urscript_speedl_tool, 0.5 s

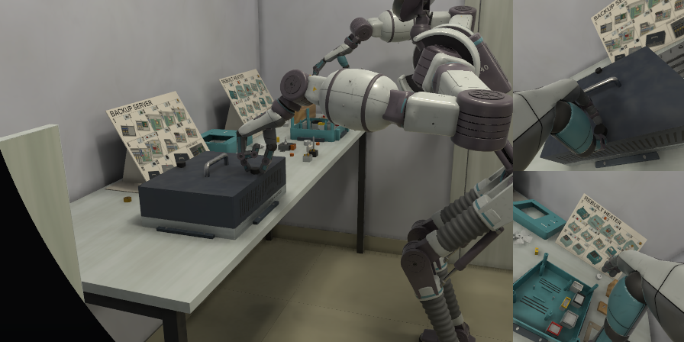R 338 312 2397, 0 100 0, -92 0 39, 119, tips 21 -28 143, 30 144 145, 6 145 145. L -17 407 1393, -5 100 1, 99 5 -14, 9, tips 20 -38 153, 26 -80 155, 9 -55 88. Base. Camera 1325, -1 29 96, 100 4 0

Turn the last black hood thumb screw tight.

speedl(in_tool([0.000, 0.000, 0.000, 0.00, 0.00, 0.00]), a=5) # right
rq_move(0) # right
set_thumb([0.000, 0.000, 0.000]) # right
set_index([0.000, 0.000, 0.000]) # right
set_middle([0.000, 0.000, 0.000]) # right
speedl(in_tool([0.000, 0.000, 0.000, 0.00, 0.00, 0.00]), a=5) # left
rq_move(255) # left
set_thumb([-0.014, -0.013, 0.000]) # left
set_index([0.013, 0.010, -0.001]) # left
set_middle([0.000, 0.000, 0.000]) # left
set_base([0.000, 0.000, 0.000])
